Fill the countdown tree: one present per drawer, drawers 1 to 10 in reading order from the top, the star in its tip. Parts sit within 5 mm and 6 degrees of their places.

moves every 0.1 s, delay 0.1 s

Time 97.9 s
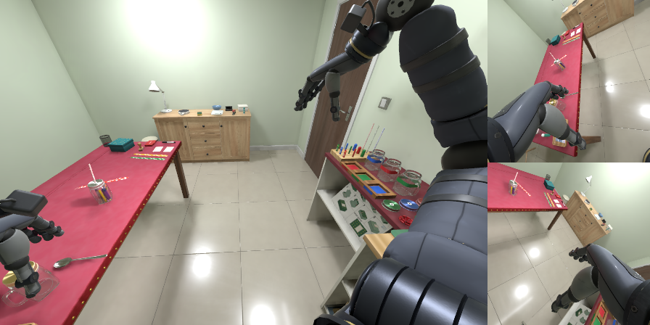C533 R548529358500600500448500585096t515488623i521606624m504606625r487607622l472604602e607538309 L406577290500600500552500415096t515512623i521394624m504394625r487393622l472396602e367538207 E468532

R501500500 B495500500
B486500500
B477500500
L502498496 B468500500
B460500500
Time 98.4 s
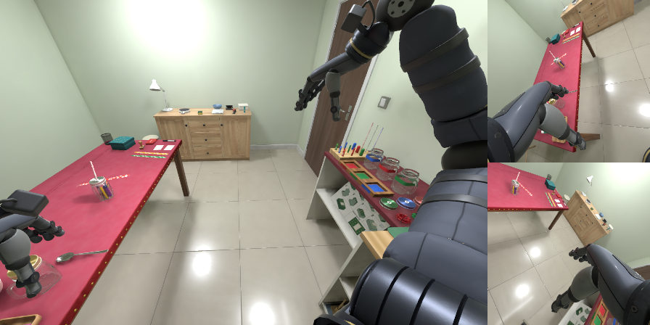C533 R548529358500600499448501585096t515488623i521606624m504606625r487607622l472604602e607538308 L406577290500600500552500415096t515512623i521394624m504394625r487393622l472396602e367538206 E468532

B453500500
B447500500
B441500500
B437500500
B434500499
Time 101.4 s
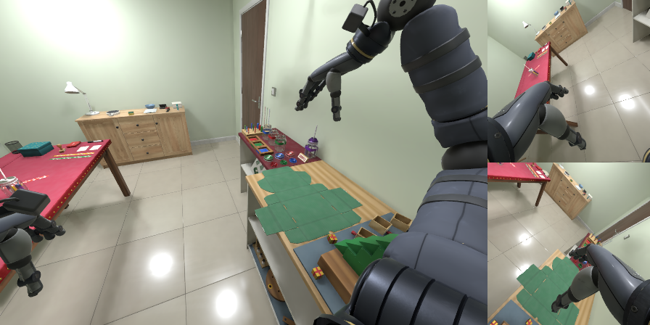C533 R548529358500600500448500585096t515488623i521606624m504606625r487607622l472604602e607539309 L406577290500600500552500415096t515512623i521394624m504394625r487393622l472396602e367538207 E468532

B500500422
B500500420
B500500418
B500500417
B500500417
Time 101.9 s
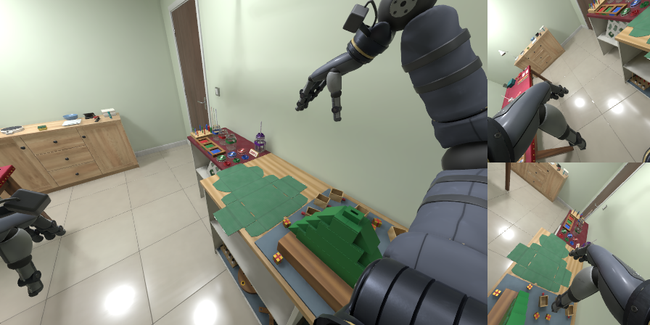C533 R548529358500600500448500585096t515488623i521606624m504606625r487607622l472604602e604539312 L406577290500600500552500415096t515512623i521394624m504394625r487393622l472396602e367538203 E468532

B500500418
B500500419
B500500422
B500500426
B500500430
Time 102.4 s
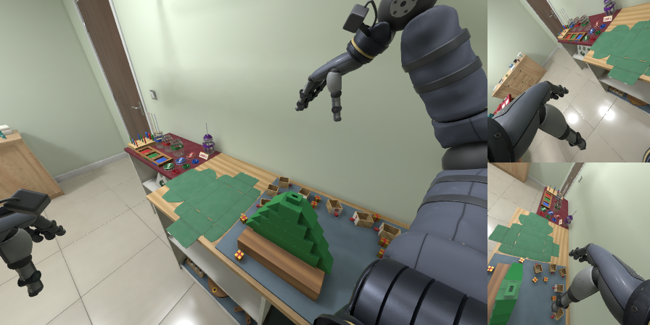C533 R548529358500600500448500585096t515488623i521606624m504606625r487607622l472604602e604539311 L406577290500600500552500415096t515512623i521394624m504394625r487393622l472396602e367538203 E468532

B500500434
B500500440
B500500447
R499500500 B500500454
L499500499 B500500460
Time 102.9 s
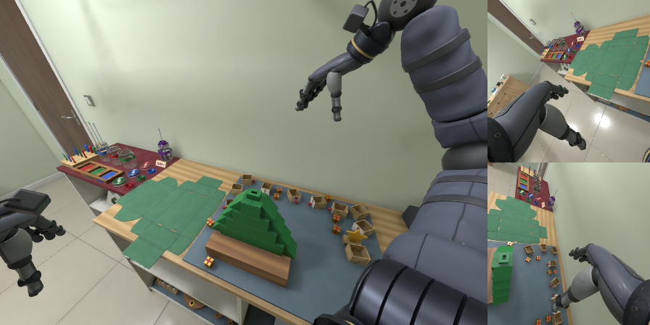C533 R548529358500600500448500585096t515488623i521606624m504606625r487607622l472604602e607539308 L406577290500600500552500415096t515512623i521394624m504394625r487393622l472396602e367538207 E468532

B500500468
R499499500 B500500476
B500500484
R498500500 L499500499
hold
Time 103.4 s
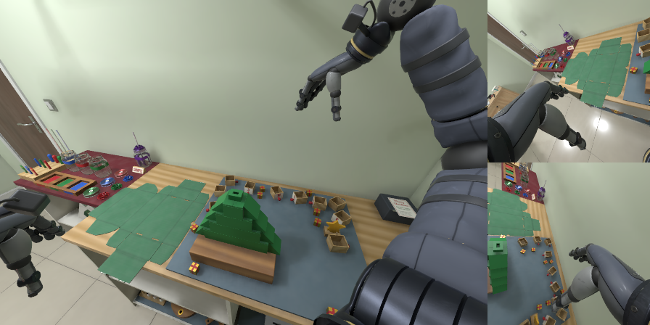C533 R548529358500600500448500585096t515488623i521606624m504606625r487607622l472604602e606539309 L406577290500600500552500415096t515512623i521394624m504394625r487393622l472396602e367538207 E468532

L499500499
R499499499
hold
hold
hold
E494512
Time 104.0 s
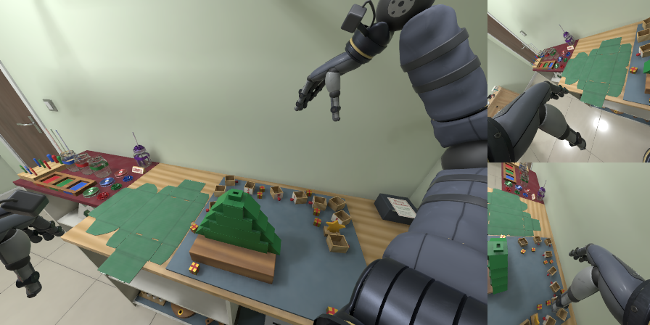C533 R548529358500600500448500585096t515488623i521606624m504606625r487607622l472604602e606538309 L406577290500600500552500415096t515512623i521394624m504394625r487393622l472396602e367538207 E468532

E481535
E468559
E462568
E469555
hold
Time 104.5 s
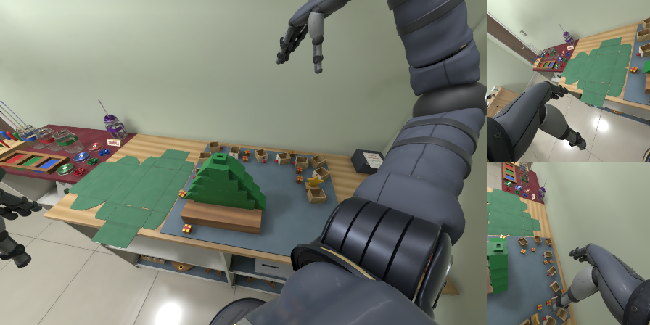C546 R531523366500600500438500578096t515488623i521606624m504606625r487607622l472604602e595533324 L399572280500600500562500422096t515512623i521394624m504394625r487393622l472396602e370533193 E461546

hold
hold
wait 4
Rm500498500
Ri498500500m500481499r500489501l500498501
Ri496500500m500456485r500458494l502476507
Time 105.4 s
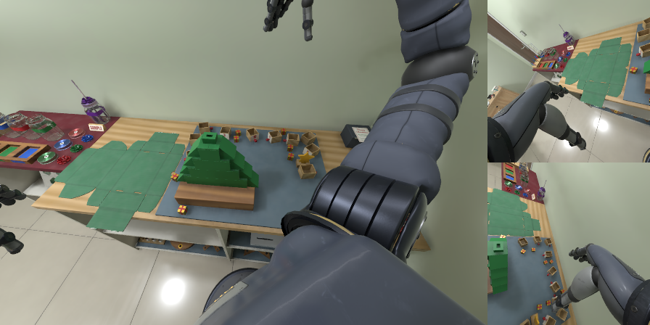C550 R524522368500600500434500575096t515488623i521606624m504606625r487607622l472604602e591531329 L397570277500600500566500425096t515512623i521394624m504394625r487393622l472396602e372531188 E458550

Ri495500500m502445462r502436467l506446496
Rm502458456r503449447l507439468
Ri498500500m502482468r502476456l504462454
Rl502488463
Rm500499494l500500483
